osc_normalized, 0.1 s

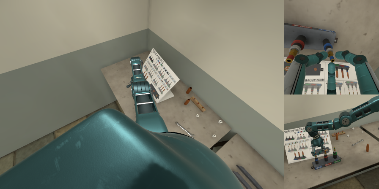R 377 476 133, 12 24 -96, 44 86 26, 23, tips 0 -20 152, 17 10 153, -18 10 152. Base. Camera 74 53 817, 34 40 -85, 76 -65 0

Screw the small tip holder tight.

[0.001, -0.003, -0.002, -0.003, -0.005, 0.323, 0.68, 0.000, 0.000, 0.000, 0.000, 0.000, 0.000, 0.000, 0.000, 0.000, 0.000, 0.000, 0.000]
